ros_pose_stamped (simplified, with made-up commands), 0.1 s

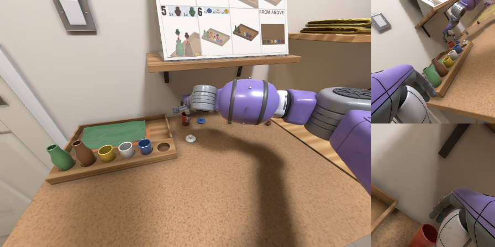R 696 -175 65, 35 -3 -94, 93 -7 35, 58, tips 15 11 125, 24 84 125, 6 84 125, -10 40 65. L 414 389 98, 24 -24 -94, -66 67 -34, 51, tips 15 -14 124, 21 -80 125, 4 -80 125, -13 -81 122. Base. Head -17 36. Camera 213 -26 375, 77 -24 -59, -29 -96 0
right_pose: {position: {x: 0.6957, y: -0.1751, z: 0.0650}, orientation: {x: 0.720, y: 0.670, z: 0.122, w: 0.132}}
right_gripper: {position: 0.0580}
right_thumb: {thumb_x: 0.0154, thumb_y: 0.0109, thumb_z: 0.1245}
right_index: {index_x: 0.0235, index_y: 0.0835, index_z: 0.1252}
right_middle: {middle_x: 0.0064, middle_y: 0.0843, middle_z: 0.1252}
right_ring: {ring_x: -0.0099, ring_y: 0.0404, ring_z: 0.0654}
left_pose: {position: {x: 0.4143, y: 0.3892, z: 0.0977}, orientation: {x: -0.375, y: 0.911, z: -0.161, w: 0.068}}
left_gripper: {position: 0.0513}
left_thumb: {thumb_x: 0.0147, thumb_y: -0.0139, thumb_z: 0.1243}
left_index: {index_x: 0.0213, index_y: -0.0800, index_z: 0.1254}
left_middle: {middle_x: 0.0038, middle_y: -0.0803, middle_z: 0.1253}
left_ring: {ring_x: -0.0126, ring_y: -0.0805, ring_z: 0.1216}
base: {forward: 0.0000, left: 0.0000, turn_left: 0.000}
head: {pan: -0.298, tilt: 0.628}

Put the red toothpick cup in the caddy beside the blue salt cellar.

right_pose: {position: {x: 0.7014, y: -0.1761, z: 0.0535}, orientation: {x: 0.725, y: 0.674, z: 0.095, w: 0.103}}
right_gripper: {position: 0.0534}
right_thumb: {thumb_x: 0.0154, thumb_y: 0.0159, thumb_z: 0.1245}
right_index: {index_x: 0.0235, index_y: 0.0805, index_z: 0.1252}
right_middle: {middle_x: 0.0064, middle_y: 0.0813, middle_z: 0.1252}
right_ring: {ring_x: -0.0099, ring_y: 0.0404, ring_z: 0.0644}
left_pose: {position: {x: 0.4145, y: 0.3892, z: 0.0975}, orientation: {x: -0.375, y: 0.910, z: -0.161, w: 0.068}}
left_gripper: {position: 0.0511}
left_thumb: {thumb_x: 0.0148, thumb_y: -0.0139, thumb_z: 0.1243}
left_index: {index_x: 0.0212, index_y: -0.0794, index_z: 0.1254}
left_middle: {middle_x: 0.0038, middle_y: -0.0795, middle_z: 0.1253}
left_ring: {ring_x: -0.0126, ring_y: -0.0799, ring_z: 0.1217}
